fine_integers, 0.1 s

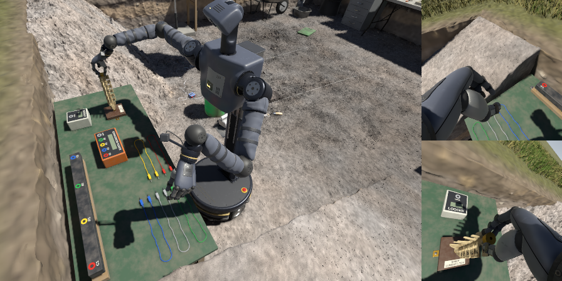R 455 -682 1057, 0 0 -100, 74 -67 0, 18, tips 16 31 124, 24 62 125, 7 65 125, -10 42 57, -22 41 52. L 608 331 1127, 44 -26 -86, -46 -89 3, 8, tips 15 -30 124, 16 -63 125, 6 -44 74, -10 -40 66, -21 -39 60. Base. Camera 784 726 1831, -46 -51 -72, -77 64 4
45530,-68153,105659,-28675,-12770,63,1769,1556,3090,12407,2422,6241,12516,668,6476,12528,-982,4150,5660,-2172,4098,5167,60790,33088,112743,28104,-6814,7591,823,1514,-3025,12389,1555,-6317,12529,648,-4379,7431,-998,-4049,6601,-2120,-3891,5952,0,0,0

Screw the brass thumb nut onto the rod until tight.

45487,-68218,105642,-30768,-6167,61,290,1837,6195,11004,2114,4726,11956,561,4860,11815,-991,4157,5640,-2165,4180,5102,60748,33086,112765,28100,-6815,7598,810,1527,-3057,12394,1507,-6255,12547,644,-4391,7436,-1002,-4056,6618,-2092,-3885,5942,-4,0,-1
